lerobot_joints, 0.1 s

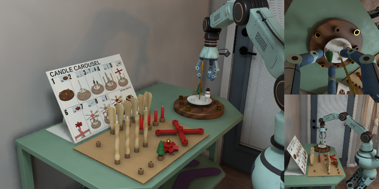R joints 40 45 61 8 73 -144, 470 -382 979, -5 10 -99, -20 97 11, 44, tips 0 -30 146, 26 15 147, -26 15 146. Torso joints 277. Base. Camera -200 1002 1436, 58 -74 -35, -79 -62 2
{"j1.pos": 39.8, "j2.pos": 45.5, "j3.pos": 61.1, "j4.pos": 7.9, "j5.pos": 73.4, "j6.pos": -144.3, "grip.pos": 31, "thumb_x.pos": 0.0, "thumb_y.pos": -30.1, "thumb_z.pos": 146.4, "index_x.pos": 25.7, "index_y.pos": 15.1, "index_z.pos": 146.6, "middle_x.pos": -25.8, "middle_y.pos": 15.2, "middle_z.pos": 146.3, "t1.pos": 277.5, "forward.pos": 0.0, "left.pos": 0.0, "turn_left.pos": 0.0}

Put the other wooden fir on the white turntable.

{"j1.pos": 42.1, "j2.pos": 37.4, "j3.pos": 78.1, "j4.pos": 8.2, "j5.pos": 63.8, "j6.pos": -141.8, "grip.pos": 31, "thumb_x.pos": 0.0, "thumb_y.pos": -30.5, "thumb_z.pos": 146.4, "index_x.pos": 25.8, "index_y.pos": 15.2, "index_z.pos": 146.5, "middle_x.pos": -26.0, "middle_y.pos": 15.5, "middle_z.pos": 146.2, "t1.pos": 277.4, "forward.pos": 0.0, "left.pos": 0.0, "turn_left.pos": 0.0}
